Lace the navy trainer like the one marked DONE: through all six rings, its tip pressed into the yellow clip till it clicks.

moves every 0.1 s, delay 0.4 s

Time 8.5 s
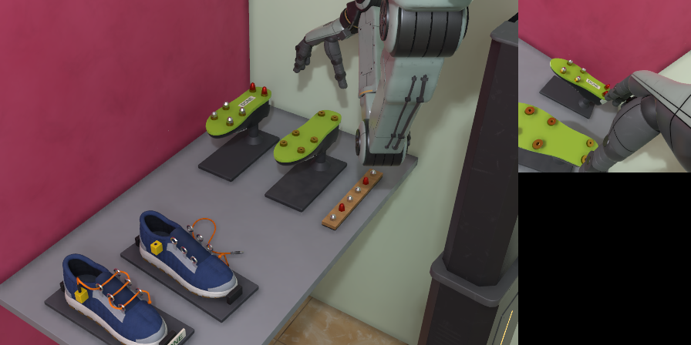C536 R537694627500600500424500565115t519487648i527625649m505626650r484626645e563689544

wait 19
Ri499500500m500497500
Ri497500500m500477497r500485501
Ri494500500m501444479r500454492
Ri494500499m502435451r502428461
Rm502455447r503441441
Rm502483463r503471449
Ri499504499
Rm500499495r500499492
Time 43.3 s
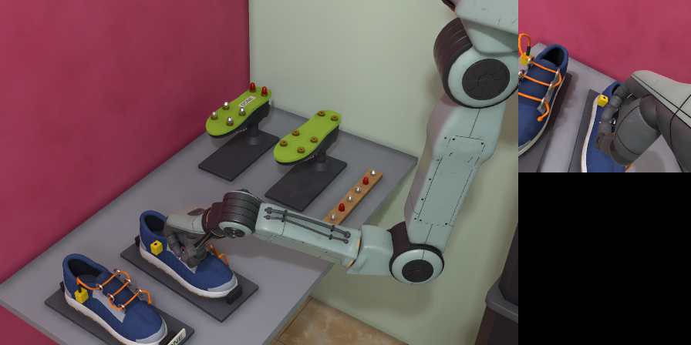C536 R457739511485599505440487579000t523545628i525565630m508553578r486551569e570710482

R510495532495535502500
R511504535494535504500
R512512537492535506500
R513518539491533508500
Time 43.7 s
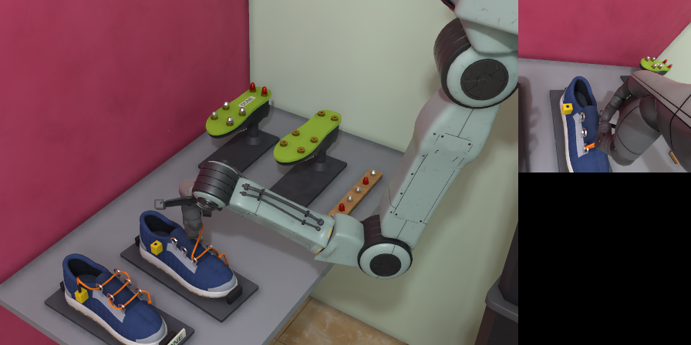C536 R461728522486599502489496599000t522545628i525565631m508554576r486552568e555707484

R513523539492533509500
R513525538492533508500
R513528534494531505500
R514532529497529500500
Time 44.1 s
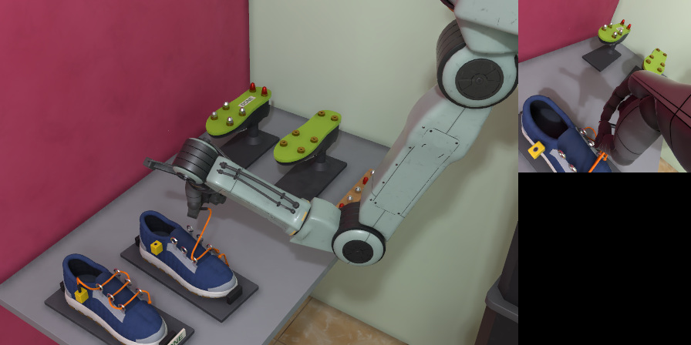C536 R465730537480598500542508591000t523545628i526564631m508554576r486552568e546704489

R513534520500523495500
R512533512502517490500
R510531507502513488500
R508529503502510489500
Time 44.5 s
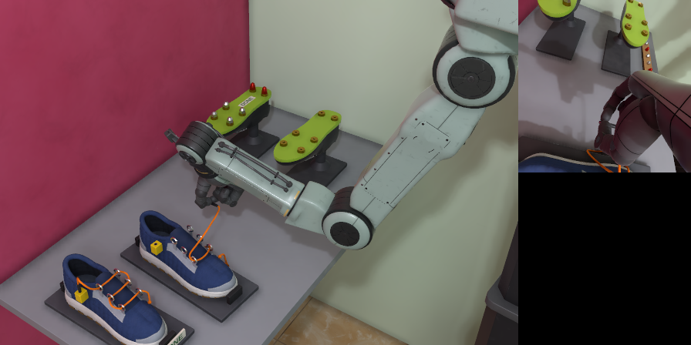C536 R470741554469595502578524558000t523545628i526564631m508554576r486552568e543701498

R508527502501509490500
R507523498498507491500
R504519494494505494500
R503517492492503496500
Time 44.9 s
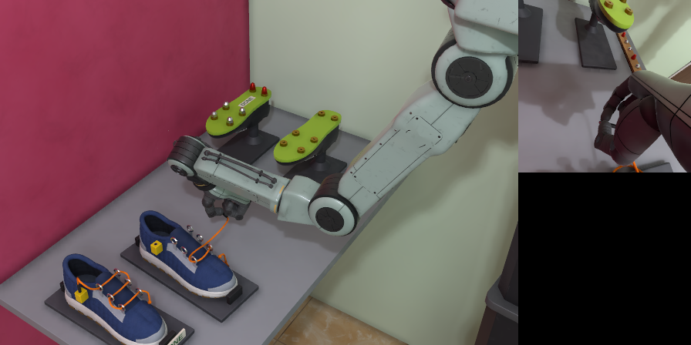C536 R476757561483598510594513532000t523545628i526564631m508554576r486552568e536697503

R502516491492502497500
R501511493494501498500
hold
Rt501505498i500494496
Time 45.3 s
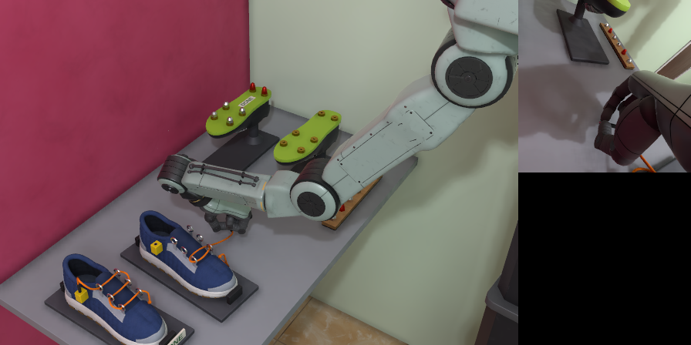C536 R480767560497600508598501521000t523545628i526564631m508554576r486552568e527691507

Rt501502499i500496497
R500500500i500497498m500499501r500500501
Ri500497498
Rt500501500i500499499
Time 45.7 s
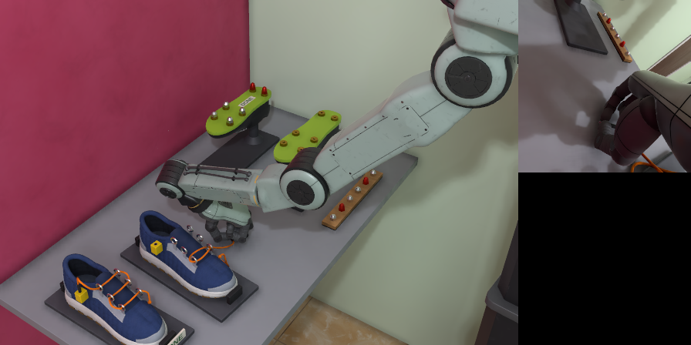C536 R480772557501600500598499519000t523545628i526564631m508554576r486552568e523687510

Rt499500500i500500501m500501499r500500499
Ri500501500r500500499
Rt500499500i500501500
Rt500498500i500502500
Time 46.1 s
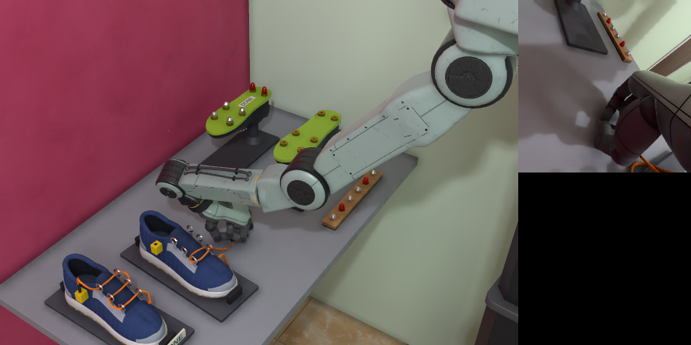C536 R481772557501600500598499519000t523545628i525564631m508553577r486552568e523687510

Rt500497500i500503500m500499502r500499501
Rt500494500i499507500m500499506r500498506
Rt500494500i499508500m500498509
Rt500496500i499506500m500499509r500499507
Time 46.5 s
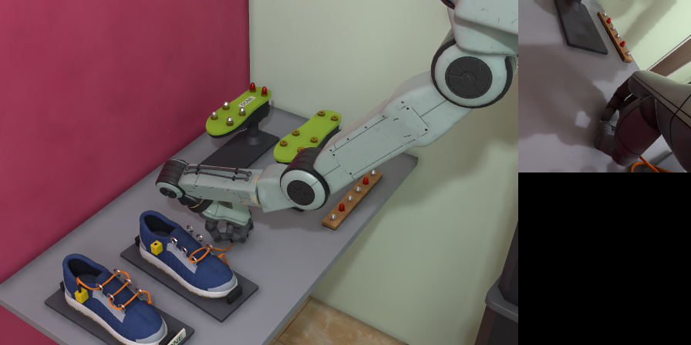C536 R480772557501600500598499519000t522545629i525565631m508554576r486552568e523687510

Rt500499500m499500507r501499506
Rr501499505
Rm500500502r500499503
Rm500500501r500500502
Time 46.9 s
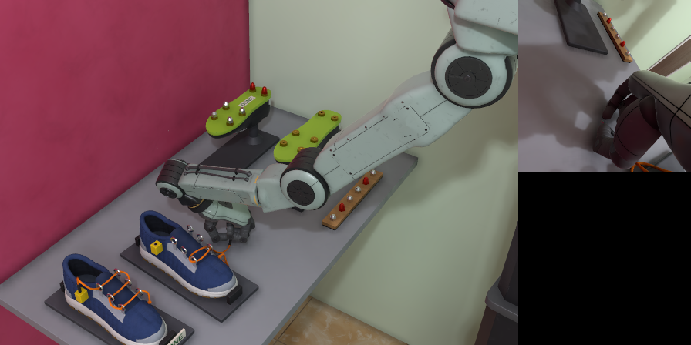C536 R481772557501600500598499520004t522539628i524572631m508553582r486550572e523687510

Rm500500501
hold
hold
R500490500500495500500
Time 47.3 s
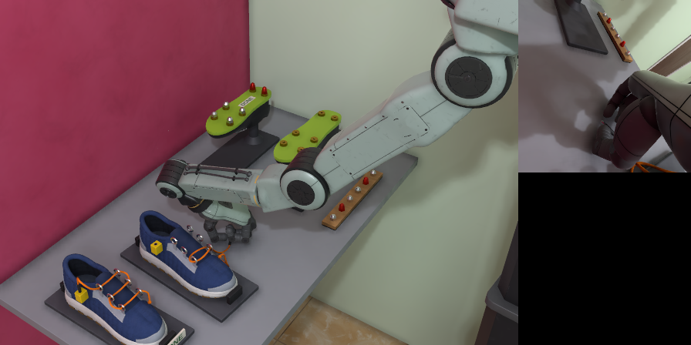C536 R481772557501600500598499520007t522538628i524575631m508552589r487548579e523687510

R500481501500487500500
R501486501500476500500
R501495501500465500500
R501500501500460500500
R501500501500460500500
R501500502500460501500
